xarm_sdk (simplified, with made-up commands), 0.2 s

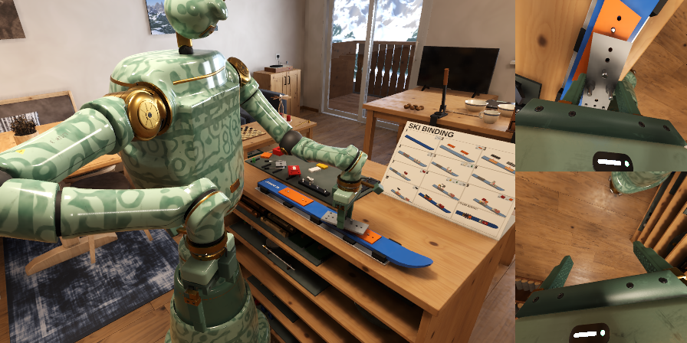R 282 -371 175, 1 0 -100, -1 100 0, 110. L 460 130 64, -2 1 -100, -25 -97 0, 53. Base. Camera 534 -732 653, -35 83 -44, 93 37 -4
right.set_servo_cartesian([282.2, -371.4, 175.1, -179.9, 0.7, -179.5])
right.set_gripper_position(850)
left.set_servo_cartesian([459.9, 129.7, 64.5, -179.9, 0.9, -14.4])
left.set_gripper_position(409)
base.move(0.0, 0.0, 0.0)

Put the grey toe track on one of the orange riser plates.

right.set_servo_cartesian([282.1, -371.4, 175.2, -179.9, 0.7, -179.5])
left.set_servo_cartesian([465.8, 110.4, 64.9, -180.0, 0.2, -26.7])
left.set_gripper_position(332)
